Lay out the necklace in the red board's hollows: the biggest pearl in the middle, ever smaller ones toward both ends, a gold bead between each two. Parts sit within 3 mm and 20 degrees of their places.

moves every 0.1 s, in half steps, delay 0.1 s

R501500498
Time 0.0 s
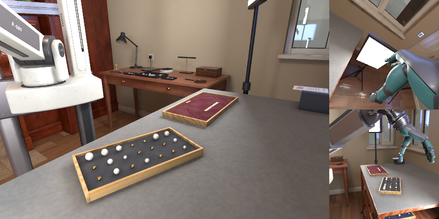C520 R415498278500600499557500418093t515490622i521603619m504605623r487605619l472601598e393457322

Rm500499500
Ri498500500m500485501r500493502l500498501
Ri496500500m500461494r500464501l501481507
Ri495500500m501443477r501442485l504457503
Rm502450466r503440464l509440482
Rm502472471r504463462l509453467
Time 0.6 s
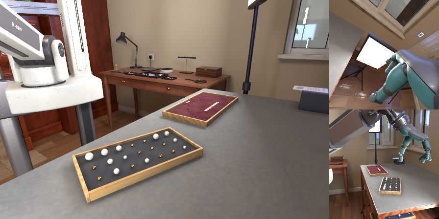C520 R415498278500600499557500418074t515490622i517603619m505555610r487557614l474569605e393457322

Rr503485473l507476471
Rm501497494l502495488
Rr500499495l502498494
R503508505500496500500t500504500i499497501m500499499r500499497
R507522513502490501500t500508500i499494502
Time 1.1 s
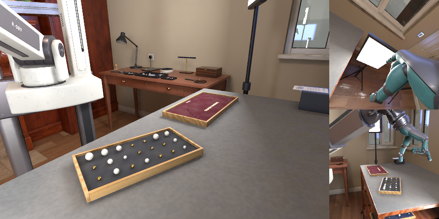C520 R415498278500600499557499418065t515490622i516603619m507537587r491532580l481533572e393457322

R516540525504486501500t500510500i500491503
R523554536504482501500t500510499i500490502r500500499
R528566545503480500500t500510496i500490497
R532574550504478501500t500511489i500490491
R534580554504478501500t500510487i500490486
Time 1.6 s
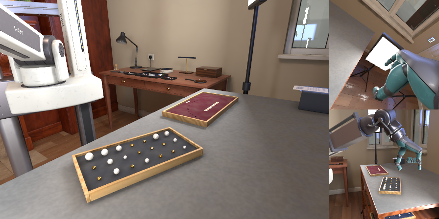C520 R420511287499600502569502427042t515506619i515588620m506536587r491531578l482532571e394466326

R535580556504478501500t501509489i501490487
R536578558504478501500t501509493i501490492
R536576558504478501500t501505497i501497497
R534574560506478499500t500505497i500498499
R536574561506478499500t500502499i500497499
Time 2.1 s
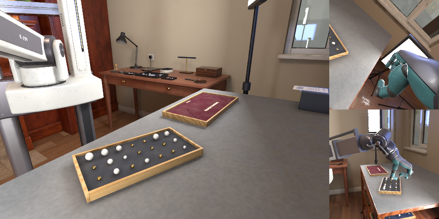C520 R429531303497600504582505443022t517520606i516576605m506536587r491531578l482532571e400484336

R538572562504478501500t500506499i501491498m500499497r500499497l501500498
R538570562504478501500t500501500i500499500m499500500r500500499l501500500
R541566565504478501500m500500501r500501500l500500501
R541562568504478501500r500501501
R544556573504478501500
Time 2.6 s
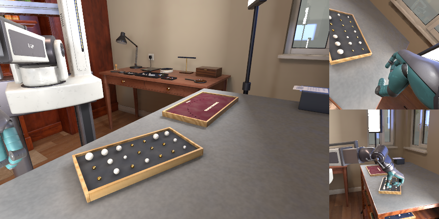C520 R439550320495600507592507461017t516523605i517573605m506536587r492531578l482532570e406499346

R546548577506478502500
R548532581506478502500
R550518585506478499500
R547508580506478499500
R541506570504480501500
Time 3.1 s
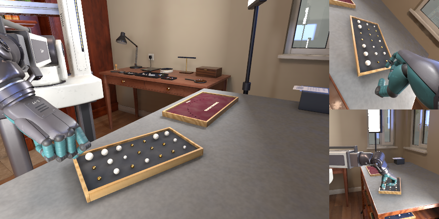C520 R451559342492599510598510480018t516522605i517574605m506536587r492532578l481532571e416508360

R532508553504482501500
R520510533504484498500
R510508516504490498500
hold
hold
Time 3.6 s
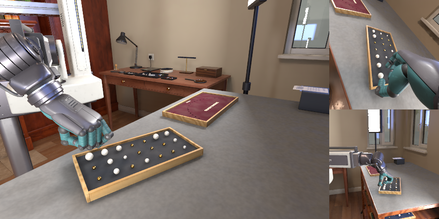C520 R457561353490599511599510494018t516522605i517574605m506536587r492532578l481532571e422510367

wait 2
R500502497
hold
R501500496
hold
R500500497
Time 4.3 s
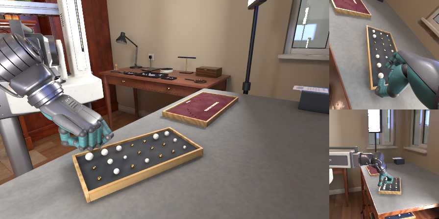C520 R457561352491599511599510493018t516522605i517574605m506536587r492532578l481532571e422510366

hold
R498504499t501502499i500498500
R500512497t501505499i501495500
R502522497
R502528497i501495500
R500530497t500502500i500495500
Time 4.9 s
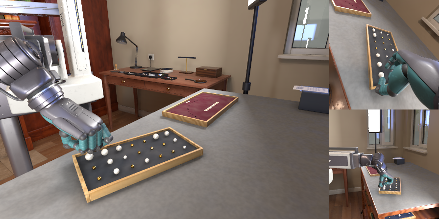C520 R457564352491599511599510494012t517526604i518570605m506536587r492532578l481532571e422512366

R500526497i500495500
R501520498t500502500i500495499
R501512498t500503500i501495499
Rt500503500i501495499
R498502499t500504500i500496499
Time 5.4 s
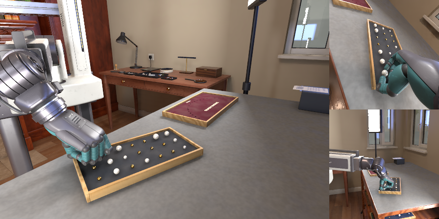C520 R457569352491599512599510493005t517530604i518562604m506536587r492532578l481532571e423516366

Rt500500499i500499500m500500499
Rt500502499i500498499m500499497r500499496l501500497
Rm500498496l502499496
Rt501503499i501497499m500498496r500499496
Rm500498496r500499496l502499496
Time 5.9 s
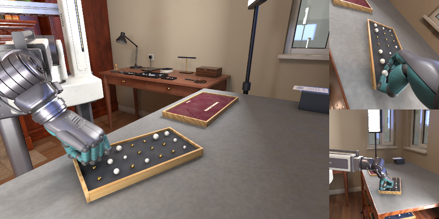C520 R457569352491599511599510493002t517531604i519561604m507535585r492531575l482531568e422516366

R500496497m500499496r500499496
R501490498m500499496r500499496l501500497
R501484498t499501499i500496498r500499496
R500480500m500500497l501501498
R498482499
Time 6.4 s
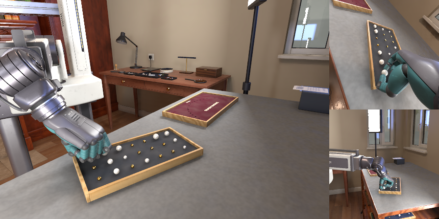C520 R457567352491599511599510494000t518532604i519561605m507533579r492530571l483530563e422515366

R500488497
R500494497
hold
hold
R503498500
R509488505500496500500
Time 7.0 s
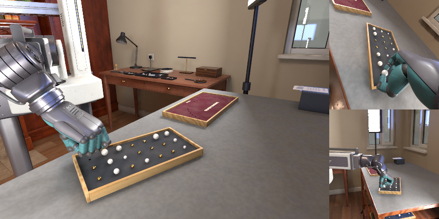C520 R457565352491599511599510493000t518532604i518561605m507533577r492529569l483531561e422513366

R520478513498492499500
R542478530498490499500
R561482548498490499500
R576490559498490499500
R582496567498490499500
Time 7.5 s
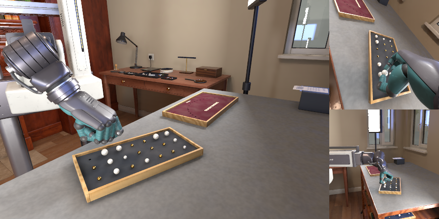C520 R465560358490599509600510500000t518532604i518561605m507533577r492529569l483531561e429509371

R581500571500488497500
R580500573500488497500
R576500575500488497500
R573500575498488496500
R570500575498488496500
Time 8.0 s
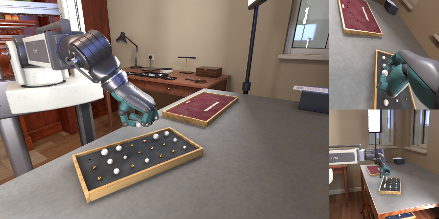C520 R486560377490599507599509510000t518532604i518561605m507533577r492529569l483531561e446509385

R569500577500488497500
R565500579500488497500
R562502579500488497500
R558502581500488497500
R557500583501488496500
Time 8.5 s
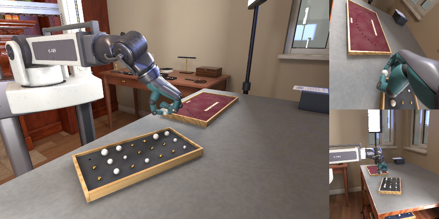C520 R504560398491600503597508521000t518532604i518561605m507533577r492529569l483531561e461509400

R554500583501488496500
R551500583500488497500
R547500585500488497500
R546500587500490497500
R543500587500490497500
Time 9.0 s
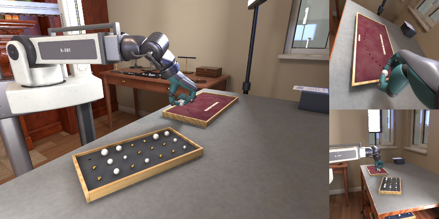C520 R518560421492600501595507531000t518532604i518561605m507533577r492529569l483531561e473509417

R539500589500488497500
R537500590500488497500
R535502588500488497500
R530508579500488497500
R522514566500490497500
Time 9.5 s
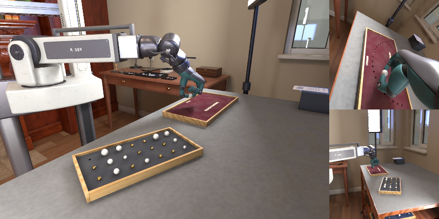C520 R528560445494600499591506541000t518532604i518561605m507533577r492529569l483531561e483509435

R512518543501492498500
R506516522501492498500
R502510507
hold
hold
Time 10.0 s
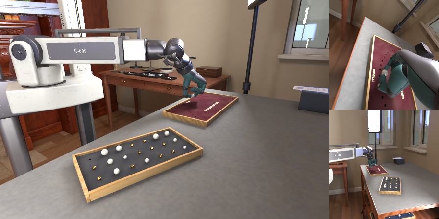C520 R532564456495600498588505548000t518532604i518561605m507533577r492529569l483531561e487512443

hold
hold
R500508497
R500516497
R500520497
R500518497
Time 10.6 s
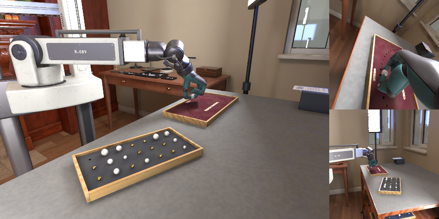C520 R532566456495600498588505548000t518532604i518561605m507533577r492529569l483531561e487514442

R500514497
R500508497i501495497m500500499r500500498
hold
R498500499
hold
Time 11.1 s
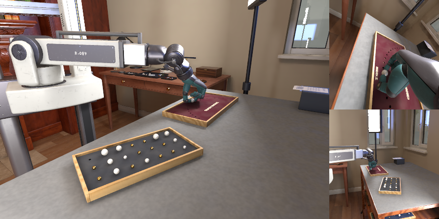C520 R532569456495600498588505547000t518532604i519561604m507533576r492529569l483531561e487516442

R500500497
Ri501497498
Rt500501500i500499500r500500499l500500501
R500500497t500499500i500501500r500500501l500500501
Rr499500500l501500500
Rt500498500r500500499l501500500
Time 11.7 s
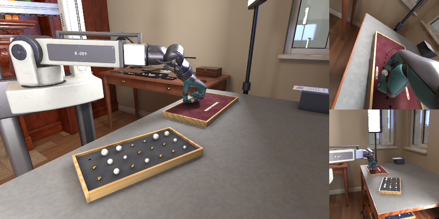C520 R532569456495600498588505548001t518532604i519562605m507533576r492529569l483531561e487517442

R500500497i500501500r500500499
Rt500496501i499503500
R500498497t500497500
R500490497t500499500i499503501
R498478496500502500500t500501499i500502501m500500502r500500501l500500502
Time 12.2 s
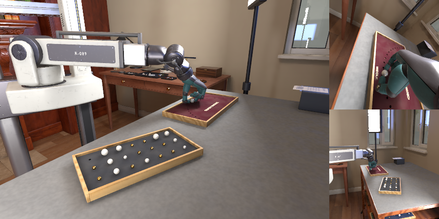C520 R532569456495600498588505548006t518528605i518564604m507533576r492529569l483531561e487517442

R495464483500510500500m500501503r499501503
R492458465500518500500i500501500m500501503l500500502
R485464438500526500500t500501500m500501503r499501503l500500502
R478478414500530500500m500501503r500501503l500500502
R472488399500532500500m500501503r500501503l500500502
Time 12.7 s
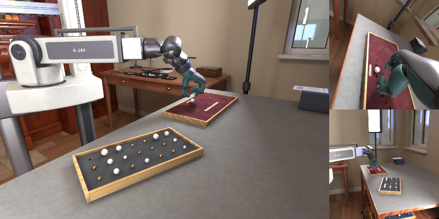C520 R530561449495600498593505537007t518529604i518566605m507534579r492530572l482531563e484510439

R472496397500532500500m500501503r500501503l500501502
R473500395499532502500m500501503r500500503l500502506
R473500395497532500500m500501503
R472500397497532500500m499501503
R472500397499532502500
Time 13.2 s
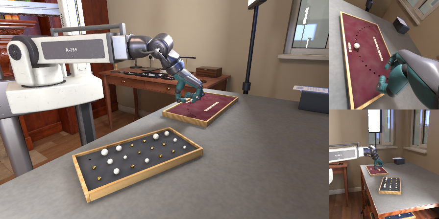C520 R523560423495600500599505509007t518529604i518567605m507535584r492531578l482532569e475509424

R473500395500532500500m500501502
R473502395498532499500
R472502397497532500500
R472500397499532502500
R473500395499532502500
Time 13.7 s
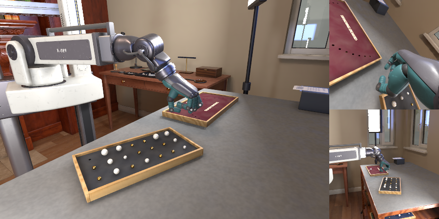C520 R516560397495600502598505480008t518529604i518567605m507537586r492531578l482532570e468509408

R473502395499532502500
R473504398497532500500
R473504398497532500500
R476510407499530502500
R479516423500528500500
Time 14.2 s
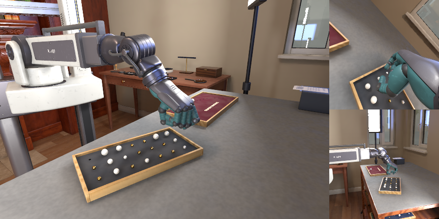C520 R509560370496600503588505453008t518529604i518567605m507537586r492531578l482532570e465509392

R485520448497524500500
R492520471497520500500
R497514488
R499506494500504500500
R500502497
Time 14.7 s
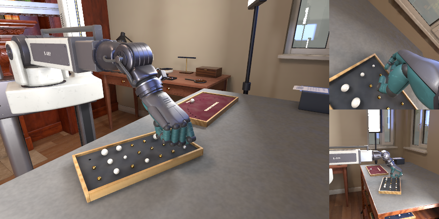C520 R506564358496600503577505437008t518529604i518567605m507537586r492531578l482532570e464513386

hold
Rt500501500i500499500
R500510497t500505500i501495500
R500520497
R500524497i501495499
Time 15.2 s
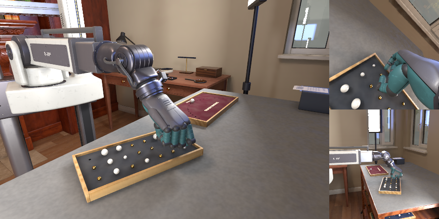C520 R506566358496600504577505437004t518532604i518564605m507537586r492531578l482532570e465513386

R500522497i500495499
R500514497t500501500i500495499
R500506497t500502500i501495499
R498502499t500503500i501495499
R498502499t500504500i501496499
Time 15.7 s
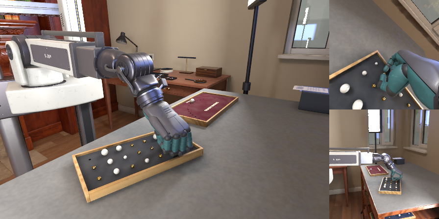C520 R506570358496600504577505437000t518536604i520556603m507537586r492531578l482532570e465517386

Rt500504500
Rt500500499i500499499
Rt500501498i500497498m500499498r500500497l501500499
R500500497m500498496r500499496l501499496
R500498497t500502499m500498496r500499496
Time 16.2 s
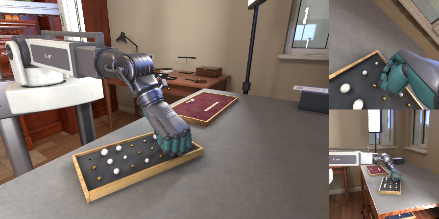C520 R506570358496600504577505437000t518537604i520554603m507536585r492531577l482532569e465517386

R500496497m500498496r500499496l501499496
R498490499m500499496r500499496
R498486499m500499496r500499496
R498480499r500500497
R500478497
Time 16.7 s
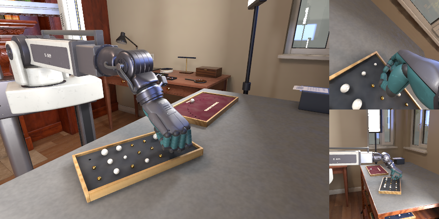C520 R506567358496600503577505437000t518538604i520554603m507534579r492529572l483531564e465516386

R500484497
hold
hold
hold
R501488508
R506476522502498501500
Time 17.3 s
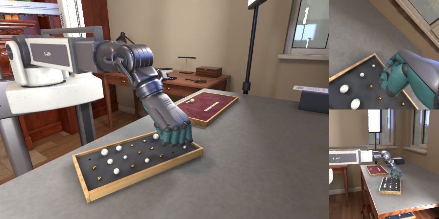C520 R506565358496600504577505437000t518538604i520554603m507534579r492530571l483531564e465513386

R513474548500496503500
R519482570500494503500
R521488587502494501500
R523496594503494502500
R523500597503494502500
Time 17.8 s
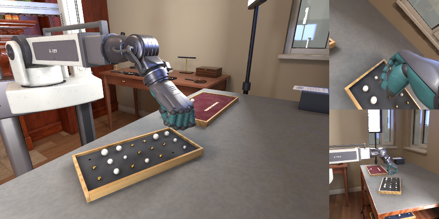C520 R510560373495600503579506439000t518538604i520554603m507534579r492530571l483531564e467509397

R525500598503494502500
R525500598503494502500
R524500595503494502500
R524500595503494502500
R523500597503494502500
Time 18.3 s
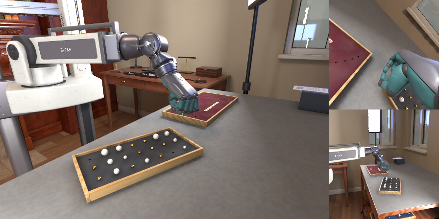C520 R516560399492600504582509443000t518538604i520554603m507534579r492530571l483531564e472508417

R523500597504494501500
R524498595504494501500
R526498597503494502500
R523500597503494502500
R523502597503494502500
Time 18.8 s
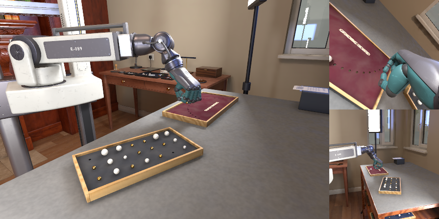C520 R522560425489599505585512448000t518538604i520554603m507534579r492530571l483531564e478508437

R523504594503494502500
R521508583503494502500
R520512569504494501500
R513516545504496501500
R507518523503496502500
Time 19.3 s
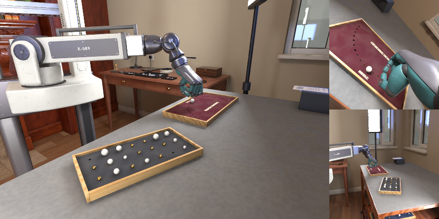C520 R528561449487599506587514453000t518538604i520554603m507534579r492530571l483531564e484509454

R502512507
R500504500
hold
hold
R500506497
R500516497i501496497m500500499r500500498l501500500
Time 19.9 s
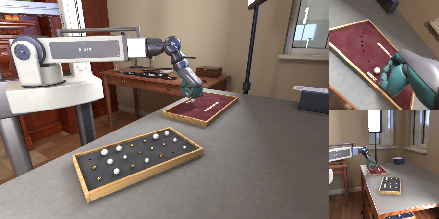C520 R529564452486599507588516454000t518538604i520554603m507534579r492530571l483531564e485510457

R500520497
R498518496
R500514497
R500508497
R500504497
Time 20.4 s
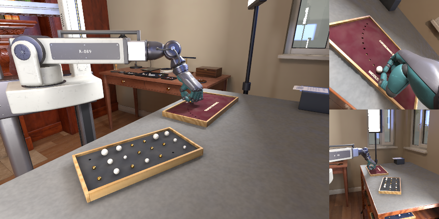C520 R529568452486599507588516454000t518538604i520554603m507534578r492530571l483531563e485514457

hold
hold
hold
Rt499500500i500498499r500500499
R500500497t500499500i499500500r500500501
Ri500501500r499500500
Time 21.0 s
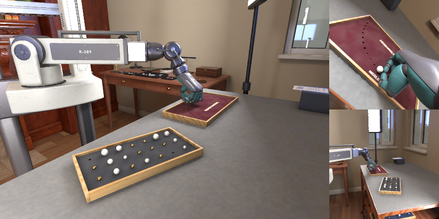C520 R529569452486599507588516454000t518538604i520554603m507534578r492530571l483531563e485515457

Rr500500499
Rt500499500i500502500r500500499
Rt500496501i499506501m500501503r500501502l500500502
Rt500499500i499503501r499501503
R498490499t500496500i499505501m500501503l499500502
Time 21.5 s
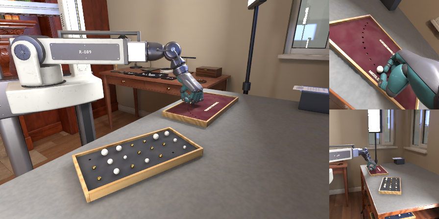C520 R529569452486599507588516454000t518536604i519557603m507534578r492530572l483531563e485515456

R500478497t500494501i499506501m500501503r499501503l500500502
R497464485498510499500t500494500i499506501m500501503r500501503l500501502
R490458467498520499500t500498500m499501503l500501502
R478464440498526499500m499501503r500500502l500501502
R470476415497528498500l500501504
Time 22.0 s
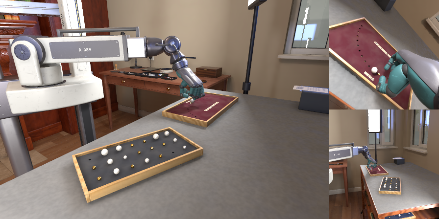C520 R528563449487599508584515448006t518529604i518564605m507536583r491531577l482531567e484510456

R465488402497530498500m500500502
R466496397496532499500m500500502
R468500399496532499500
R465500399496530499500
R465500399497530498500
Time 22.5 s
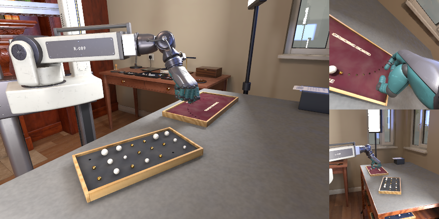C520 R520560425491599508567512427006t518530604i518565605m506536587r491531579l482532570e478507441

R465500399496532499500
R468500399496532499500
R468500399496530499500
R465500399496530499500
R465500399496532499500
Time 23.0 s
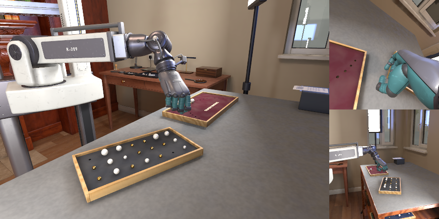C520 R511559399495600508545509411006t518530604i518565605m506536587r491531579l482532570e474508425

R465502399496532499500
R466504400496532499500
R471510411496530499500
R475516425496526499500
R482520448497524500500
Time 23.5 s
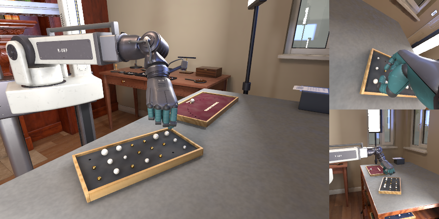C520 R503560374499600507518507402006t518530604i518565605m506536587r491531579l482532570e472509408

R491520470497520500500
R495514486498512499500
R498508496
hold
hold
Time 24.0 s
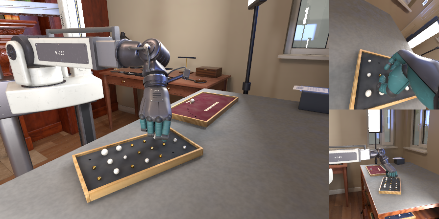C520 R500564367500600505504505400006t518530604i518565605m506536587r491531579l482532570e473513403

R500510497t500502500i500499500
R500520497t500505499i501495499
R498524496
R500520497t500504500i501495499
R498514499i501495499
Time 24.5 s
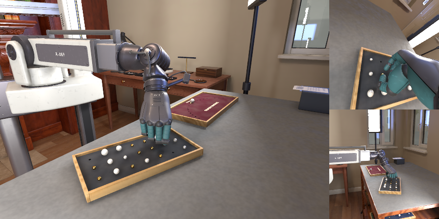C520 R501568367500600505504505400000t518534604i519561604m506536587r491531579l482532570e473515403

R498506499
Rt500502500i501496499
R500502497t500503500i500496499
Rt500503500
Rt500500499i499500500
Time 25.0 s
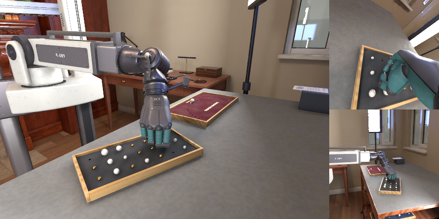C520 R500570367500600505505505400000t518537604i520555603m506536587r491531579l482532570e473517403

Rt500501499i500498499m500499497r500499497l500500499
R500498497t500501498m500498496r500499496l501499497
Rt500502499m500498496r500499496l501499496
R498496499t500502499i500497498m500498496r500499496l501499497
R498490499m500499496r500499496l501500497
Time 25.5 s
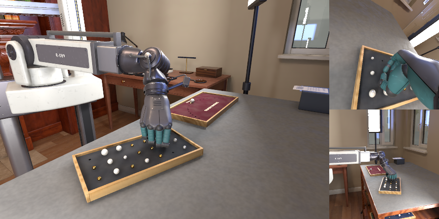C520 R501569367500600505505505400000t518538604i520554603m506534583r491531576l483531567e474517403

R500484497r500499496
R498480496m500500497
R497480498
R498486499r500500497
hold
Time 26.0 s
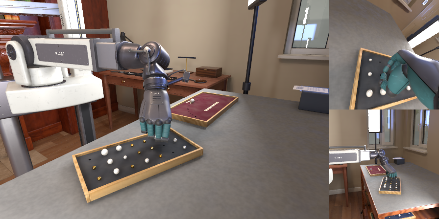C520 R500565367500600505505505400000t518538604i520554603m506534579r492529572l483531563e473514403

hold
hold
R502488507500494500500
R508476519502486501500
R517474544502482501500
